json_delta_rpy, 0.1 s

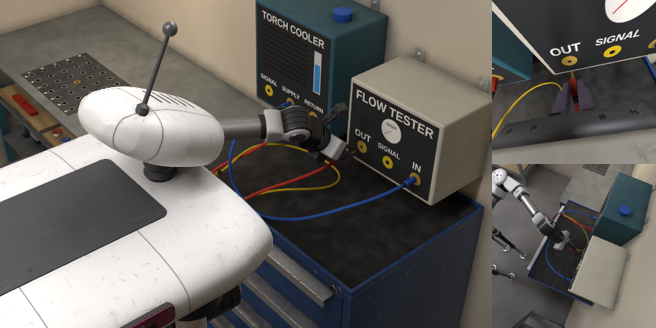R 781 190 1105, 73 1 -69, 2 -100 1, 14. Base. Camera -299 -837 2143, 49 65 -58, 79 -62 -2

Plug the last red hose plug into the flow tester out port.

{"arm": {"position": {"x": 4.6, "y": -0.4, "z": 0.8}, "rotation": {"roll": 0.0, "pitch": 0.0, "yaw": 0.4}, "grip": 0.00}}
